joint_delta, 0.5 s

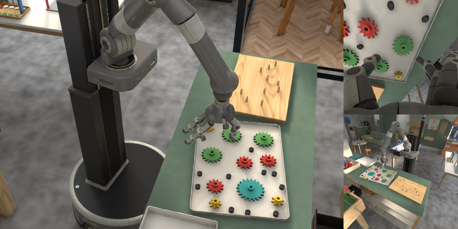R joints 19 33 13 112 -25 44 138, 547 -77 110, -3 -2 -100, -84 -55 4, 94, tips 0 -66 176, 30 121 160, 0 52 178, -30 121 160. Torso joints 794. Base. Camera 950 -1252 1350, -34 66 -67, 89 46 0

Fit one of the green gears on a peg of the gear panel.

R500562477503499422498462t500517499i500504496m500476482r500504496 B500500500
